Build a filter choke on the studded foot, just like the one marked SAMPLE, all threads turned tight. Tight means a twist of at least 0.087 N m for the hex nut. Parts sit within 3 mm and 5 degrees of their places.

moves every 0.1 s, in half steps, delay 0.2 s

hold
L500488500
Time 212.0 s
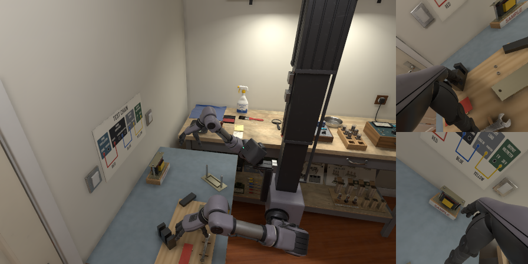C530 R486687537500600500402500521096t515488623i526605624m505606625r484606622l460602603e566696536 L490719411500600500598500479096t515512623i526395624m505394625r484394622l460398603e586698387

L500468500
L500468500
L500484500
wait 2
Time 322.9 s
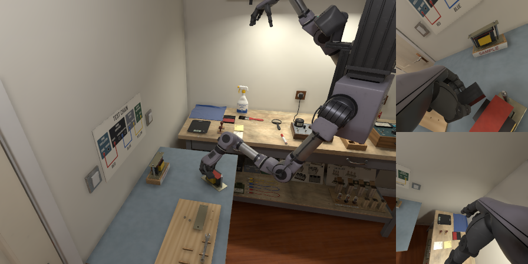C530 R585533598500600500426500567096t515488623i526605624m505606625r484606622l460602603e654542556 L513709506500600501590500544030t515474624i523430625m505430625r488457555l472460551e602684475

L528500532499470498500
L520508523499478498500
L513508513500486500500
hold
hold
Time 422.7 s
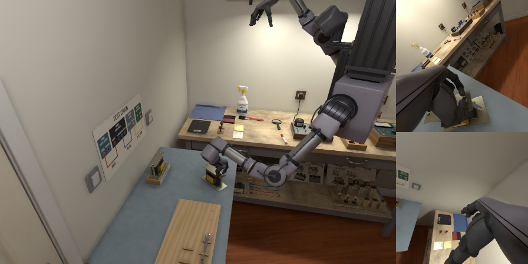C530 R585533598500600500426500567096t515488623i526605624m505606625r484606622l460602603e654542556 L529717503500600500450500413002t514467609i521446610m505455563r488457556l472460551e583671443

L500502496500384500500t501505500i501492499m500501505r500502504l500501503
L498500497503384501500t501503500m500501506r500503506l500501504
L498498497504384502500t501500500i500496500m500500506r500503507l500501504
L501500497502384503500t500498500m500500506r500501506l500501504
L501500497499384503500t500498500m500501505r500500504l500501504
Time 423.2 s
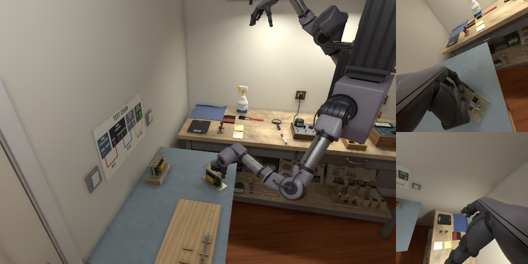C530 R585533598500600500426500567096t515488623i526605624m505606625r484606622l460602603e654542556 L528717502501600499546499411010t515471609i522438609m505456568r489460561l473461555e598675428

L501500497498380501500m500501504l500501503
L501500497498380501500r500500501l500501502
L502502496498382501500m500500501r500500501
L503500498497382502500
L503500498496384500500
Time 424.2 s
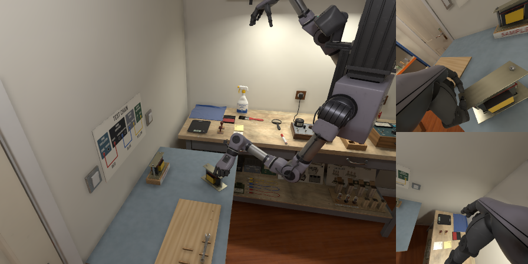C530 R585533598500600500426500567096t515488623i526605624m505606625r484606622l460602603e654542556 L529717501500600501569499573008t515469609i522437610m505456574r489460566l473463559e613688476

hold
L500502500t500498500i500503500
L501504497500504500500t500495500i499505500
L501504497500506500500
L500502500500506500500i499505500
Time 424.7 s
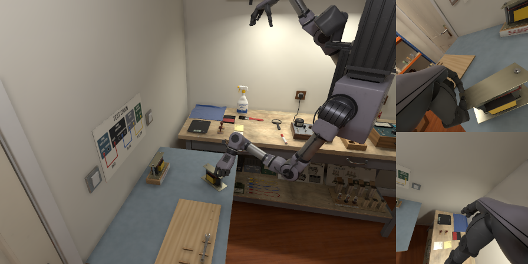C530 R585533598500600500426500567096t515488623i526605624m505606625r484606622l460602603e654542556 L529717501500600500568500573005t515468609i522440610m505456574r489460566l473463559e613688476

L498498501500506500500t500497500i499505500
L500498500500510500500t500503500i499505500
L499500498500522500500t500501499i500501499
L500502500500536500500t501497498i500503497m500500499r500500499l500500499
L500502500500568500500i500503497m500500497r500500497l500500498
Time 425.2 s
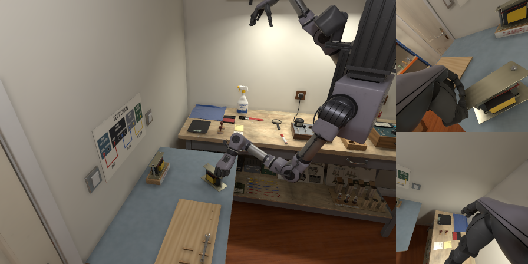C530 R585533598500600500426500567096t515488623i526605624m505606625r484606622l460602603e654542556 L529717501500600500576500565000t515466609i522446610m505456574r489460566l473463559e614689474

L498500501500598500500t501495499i500505498
L497500499500612500500t501495498m500500497r500500497l500500498
L497500502500618500500t501494498i500506497m500500497r500499497l500500498
L497502502502618499500t501493497i499507496m500500497l500500498
L498502504503614501500m500500497r500499498l500499498
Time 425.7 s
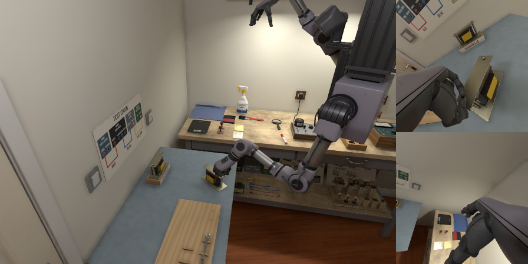C530 R585533598500600500426500567096t515488623i526605624m505606625r484606622l460602603e654542556 L528717501501600499599499488000t515465608i522446610m505456570r489460562l473462557e616689452

L499500503503616501500t502492496m500500497r500499498l500499498
L499500503502618499500
L499500503501616497500t503490496i500508496m500499498r500499498l500499498
L499500503502616499500
L499500503502616499500t503489495i499509495m500499498r500499498l500499498
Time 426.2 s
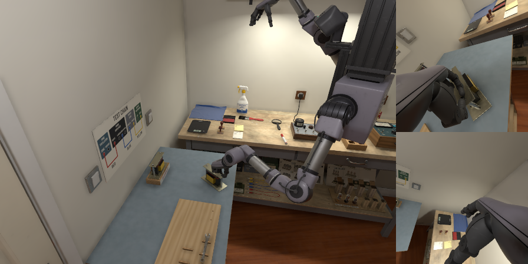C530 R585533597500600500426500567096t515488623i526605624m505606625r484606622l460602603e654542556 L528717502500600498540498408000t514466608i521446609m505456566r488458559l473461554e598675428

L501500502501614497500
L502500503501616497500
L502500503501612497500
L502500503501570497500
L499500503501528497500t502488495i499509494m500500499r500500499l500499499
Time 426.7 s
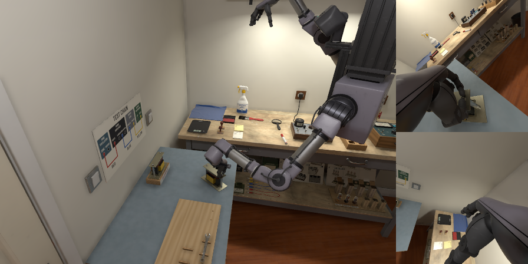C530 R585533598500600500426500567096t515488623i526605624m505606625r484606622l460602603e654542556 L529717502499600500437499423000t515466608i521446610m505455564r488457557l472460552e582671446

hold
hold
L499500503498494501500t501491496i499507496
L499500503500486500500t501497499i500503499
L499500503500474500500t500501500i500499500
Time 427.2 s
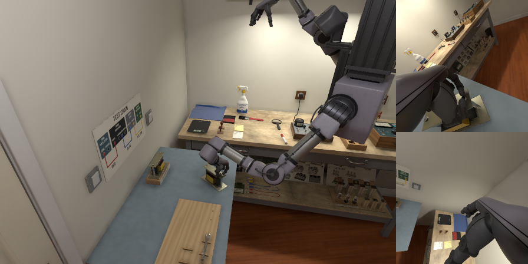C530 R585533597500600500426500567096t515488623i526605624m505606625r484606622l460602603e654542556 L529717502499600500433500425000t515465609i521446610m505455563r488457556l472460551e581671449

L498502501499458498500
L497502499499428498500t500501500i500498500
L498502497500400500500t500501500i500498500
L500502496500386500500t500503500i500497500
L499500498501384502500t500505500i501493500m500501503r500501503l500501503
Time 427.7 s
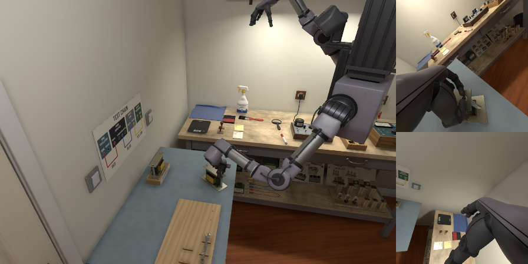C530 R585533598500600500426500567096t515488623i526605624m505606625r484606622l460602603e654542556 L528717502500600499479499402002t515467609i522445610m505455563r488457556l472460551e587671435

L499500498501384502500m500500506r500502506l500501504
L501500497501382502500t500501500m500500506r500503507l500501504
L501500497501380502500t500499500m500500506r500501505l500501504
L501498497499380503500m500501505r500500504l500501504
L501500497499382503500m500501504l500501504
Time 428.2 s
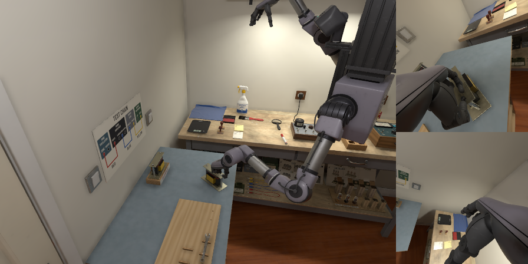C530 R585533598500600500426500567096t515488623i526605624m505606625r484606622l460602603e654542556 L528717501502600499573498432009t515471609i522438610m505455570r489460563l473461555e606681432

L502500496499382503500r500500502
L502500496498382501500l500501501
L503500498497382499500m500500501
L503500501496384500500
L505498501496390500500
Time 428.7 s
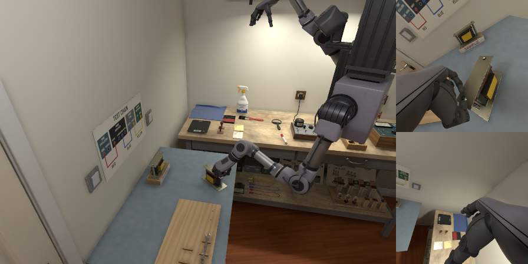C530 R585533598500600500426500567096t515488623i526605624m505606625r484606622l460602603e654542556 L529717500501600502592498540008t515470609i522438610m505457574r489460566l473462559e617690463

L504498502496430500500
hold
L501500497497494499500
hold
hold
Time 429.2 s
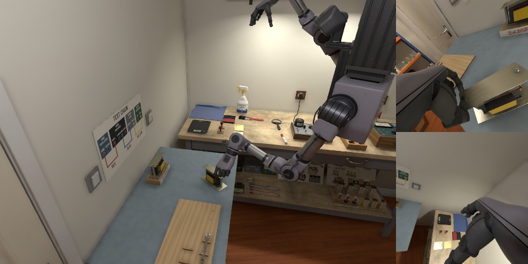C530 R585533598500600500426500567096t515488623i526605624m505606625r484606622l460602603e654542556 L529717500500600500568500574008t515470609i522438610m505457574r489460566l473462559e613688476

L500502500500502500500t500498500i500502500
L501502502500504500500t500495500i500505500
L502500499500506500500
L500500500t500496500i500505500
L500500500500506500500t500497500i500505500
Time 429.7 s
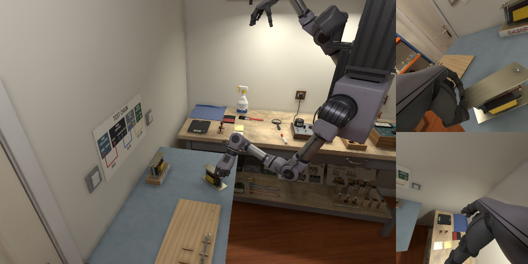C530 R585533598500600500426500567096t515488623i526605624m505606625r484606622l460602603e654542556 L529717501500600500569500572002t515466609i522442610m505457574r489460566l473462559e614688476

L500500500500510500500t500502500i500505500
L500500500500522500500t500501499i500501499
L500502500500538500500t501497498i500504497m500500499r500500499
L500502500499568498500m500500497r500500498l500500498
L497502499502598499500t501495498i500505497r500500497
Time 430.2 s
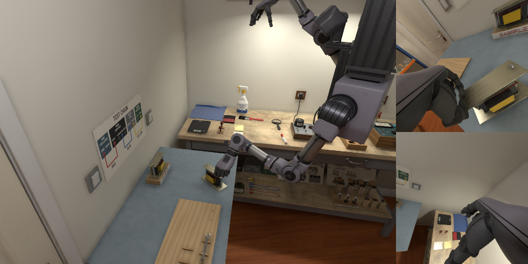C530 R585533598500600500426500567096t515488623i526605624m505606625r484606622l460602603e654542556 L529717501500600500580500560000t516465608i522445610m505456574r489460566l473462559e616689472

L498502501502612499500i500506497m500500497r500500497l500500497
L497500502500616500500t501494498m500500497r500500497
L498500504501618502500i499507497m500500497r500500497l500500498
L499500503503616501500t502493497m500500497l500499498
L499500503502618499500t502492496i499507496m500500497r500499498
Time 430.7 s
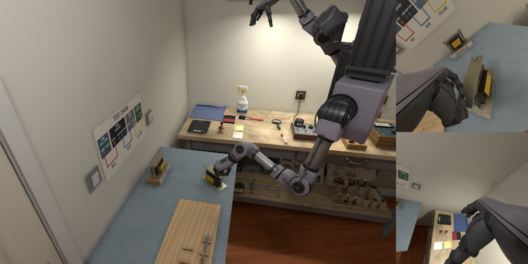C530 R585533598500600500426500567096t515488623i526605624m505606625r484606622l460602603e654542556 L528717501500600499595499468000t515465608i522446609m505456569r489460561l473462556e614688445

L499500503502618499500t502490496i499508496r500499498l500499498
L499502503502618499500
L499500503502618499500t503489495i499509495m500499498r500499498l500499498
L500500504502616499500
L500500504502616499500
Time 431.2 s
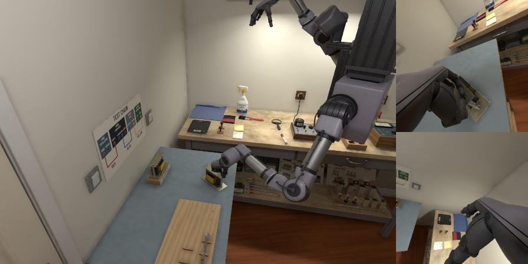C530 R585533598500600500426500567096t515488623i526605624m505606625r484606622l460602603e654542556 L528717502499600498520498402000t514465608i521446610m505456566r488458558l473461553e594673428

L502500503501616497500t503488495i499510494m500500498r500499498l500499499
L502500503501610497500
L502500503501570497500
L502500503499528498500
L501500502499506498500
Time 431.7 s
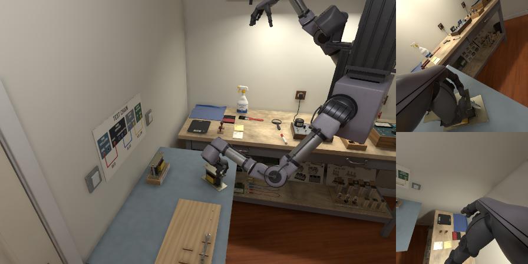C530 R585533598500600500426500567096t515488623i526605624m505606625r484606622l460602603e654542556 L529717502499600500434500425000t515465609i521446610m505456563r488457556l472460552e581671449

hold
hold
L499502503500494500500t502490495i500507495l500500499
L499502503500486500500t501497499i500502499l500500499
L499502503500472500500t500501500i500499500l500500501
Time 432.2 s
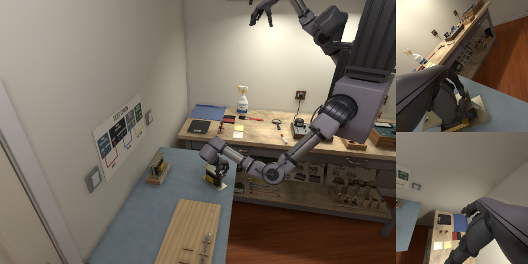C530 R585533597500600500426500567096t515488623i526605624m505606625r484606622l460602603e654542556 L529717502500600500433500426000t515465609i521446610m505456563r488457556l472460551e581671450

L499502503500458500500l500500501
L499502498500428500500t499501500i500498500
L498502497500400500500t500501500
L500502496500388500500t500503500i500497500
L499500498502384499500t501505500i501493500m500501503r500501503l500501502
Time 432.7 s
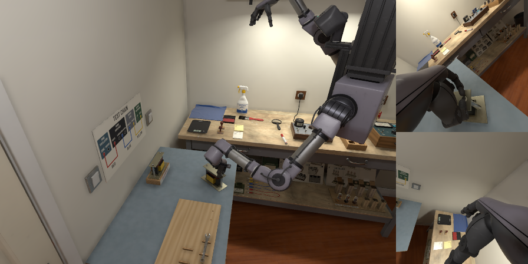C530 R585533598500600500426500567096t515488623i526605624m505606625r484606622l460602603e654542556 L528717502500600498489498401002t515467609i522445610m505456563r488457556l472460552e587672435

L499498498503384501500t500504500m500500506r500501505l500501504
L499498498501382502500t500501500m500500506r500501505l500501504
L501500497499382503500t500499500m500500506r500501505l500501504
L500500496499384503500m500500505r500501505l500501504
L500500496499382503500m500500504r500501504l500501503
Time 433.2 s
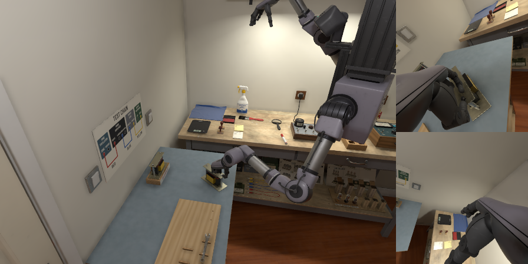C530 R585533598500600500426500567096t515488623i526605624m505606625r484606622l460602603e654542556 L528717501502600500574499432009t515471609i522438610m505456570r488458561l473461556e606681433

L501500497498382501500t500499500m500500503r500501503l500501502
L504500500497382502500
L504498500496382500500
L504500500497382499500
L502498499497390499500
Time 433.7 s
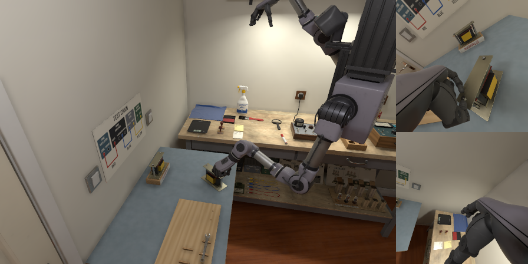C530 R585533598500600500426500567096t515488623i526605624m505606625r484606622l460602603e654542556 L529717501501600501595499530007t516469609i522438610m505456574r489460566l473462559e617690463

L503498501496430500500
L501498502496472500500
hold
hold
L500500500500502500500t500499500i500502500
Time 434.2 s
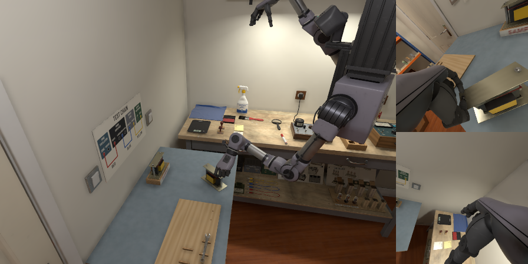C530 R585533598500600500426500567096t515488623i526605624m505606625r484606622l460602603e654542556 L529717501500600500568500574007t516469609i522438610m505456574r489460566l473462560e613688476

L500500500500504500500t500495500i500505500
L500500500500506500500
L500500500500506500500i500505500
L500500500500506500500t500497500i500505500
L500500500500510500500i500505500
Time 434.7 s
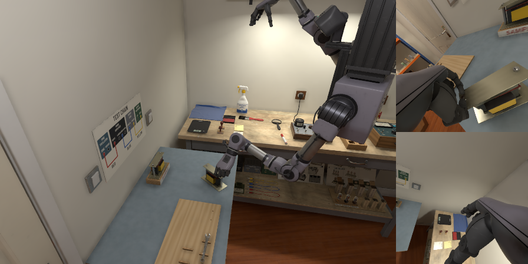C530 R585533598500600500426500567096t515488623i526605624m505606625r484606622l460602603e654542556 L529717501500600500570500571000t516465609i522443610m505456574r489460566l473462560e614688476

L499500498500520500500t500501499i500501499
L499502498500536500500t501497497i500504497m500500499r500500499l500500499
L497502499500568500500m500500497r500500497l500500498
L497500502500598500500t500495498i499505498l500500497
L497500502500614500500t501494498m500500497r500500497
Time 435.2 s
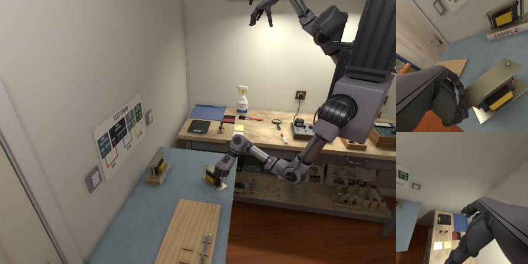C530 R585533598500600500426500567096t515488623i526605624m505606625r484606622l460602603e654542556 L529717501501600500588499548000t515465608i522445609m505456573r489460565l473462559e616690469

L497500502500616500500i499506497m500500497r500500497l500500498
L498500501503614501500t502493497m500500497l500499498
L499500503503618501500
L499500503502618499500t502491496i499507496m500500497r500499498l500499498
L499500503502616499500
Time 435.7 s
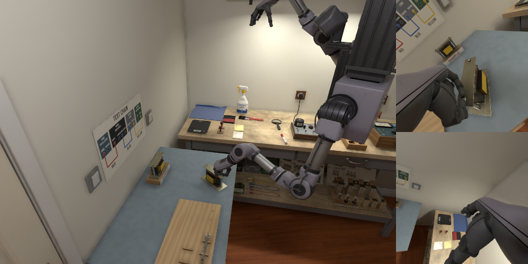C530 R585533597500600500426500567096t515488623i526605624m505606625r484606622l460602603e654542556 L528717501500600499586499449000t515465608i521446609m505456569r489460561l473462555e611685439

L499500503502616499500t503490496i499509495m500500497r500499498l500499498
L499500503502616499500
L500500504501616497500t503488495i499510494m500499498r500499498l500499498
L500500504501616497500
L502500503501616497500
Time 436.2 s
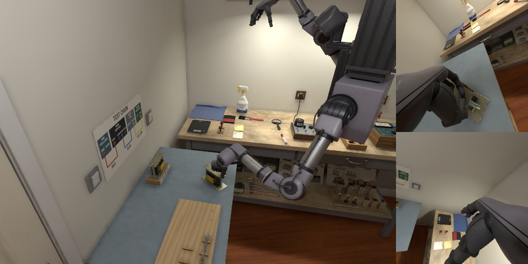C530 R585533598500600500426500567096t515488623i526605624m505606625r484606622l460602603e654542556 L528717502499600498499498400000t515465608i521446610m505456565r488458558l472460553e590672431

L502500503502608499500m500500498r500499498l500500499
L502500503501572497500
L500500504501528497500
hold
hold
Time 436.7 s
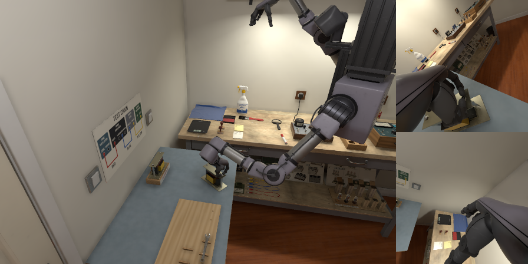C530 R585533597500600500426500567096t515488623i526605624m505606625r484606622l460602603e654542556 L529717502499600500432500426000t515465609i521446610m505455563r488457556l472460551e581671450

L500500500500500500500
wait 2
L499500503
Lt502490495i499509494
L499500503500494500500t501496498i500504498
L499500503500488500500t500501500i500499500
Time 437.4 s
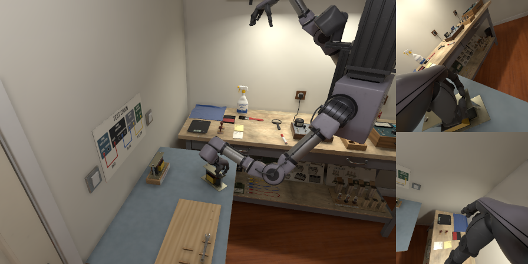C530 R585533598500600500426500567096t515488623i526605624m505606625r484606622l460602603e654542556 L529717502499600500432500427000t515465609i521446610m505455563r488457555l472460551e581671450

L499500503499476498500
L499500503499464498500t500501500
L499502498500436500500t500501500i500498500
L498502497498406501500t500502500i500497500
L499502494500386500500t500506499i501493500m500501502r500501502l500501502
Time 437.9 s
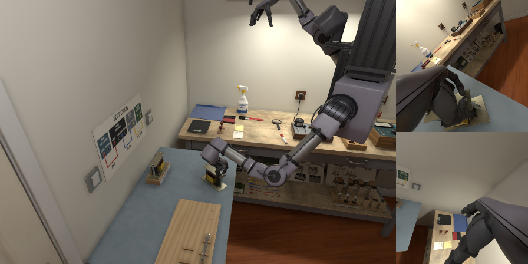C530 R585533598500600500426500567096t515488623i526605624m505606625r484606622l460602603e654542556 L528717503500600499456499410002t515467609i522445610m505455563r488457555l472460551e584671442

L499500498503382501500t500504500m500501506r500501505l500501504
L499500498501382502500t500501500m500502507r500501505l500501504
L499500498501384502500m500501507r500501505l500501505
L499498498502384503500m500500506r500501505l500501504
L501500495499382503500r500501505l500501504
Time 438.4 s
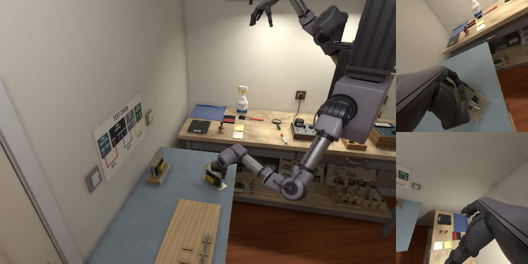C530 R585533598500600500426500567096t515488623i526605624m505606625r484606622l460602603e654542556 L528717502501600499545498411008t515470609i522438610m505457569r488458560l473461555e600677429

L502500496498384501500
L501500497498382501500r500501502
L503500498497384502500m500500501
L504500500496384500500
L504500500496384500500
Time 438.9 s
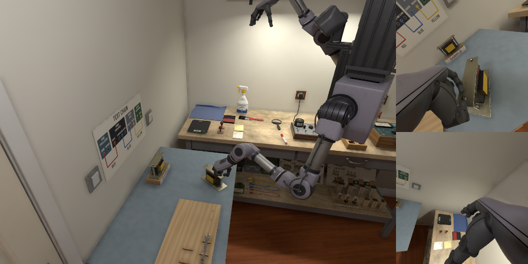C530 R585533598500600500426500567096t515488623i526605624m505606625r484606622l460602603e654542556 L528717501501600501600499495007t515470609i522438610m505457574r489460566l473463559e617690455

L503498501496384500500
L504498502496420500500
L503498501497464499500
hold
hold
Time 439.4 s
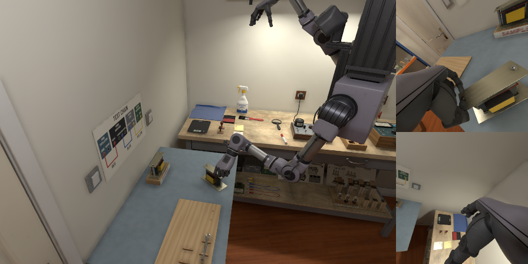C530 R585533598500600500426500567096t515488623i526605624m505606625r484606622l460602603e654542556 L529717501500600501569499573007t515470609i522438610m505457574r489460566l473463559e613688476

L498500501t500499500i500501500
L498502501500504500500t500495500i499505500
L498502501500506500500
L500500500500506500500i499505500
L500498500500506500500t500497500i499505500
